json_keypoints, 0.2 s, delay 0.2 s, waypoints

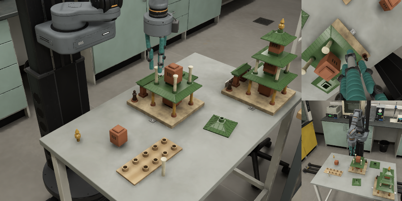R 467 88 228, 1 0 -100, 4 -100 0, 31. Camera 1225 -765 856, -56 60 -57, 73 68 0
{"arm": {"points": [466.7, 87.9, 348.3, 466.5, 113.4, 228.4, 468.3, 62.9, 228.3]}}

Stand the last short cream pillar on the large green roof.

{"arm": {"points": [544.5, 11.2, 321.3, 542.0, 36.6, 201.3, 547.9, -13.7, 201.3]}}
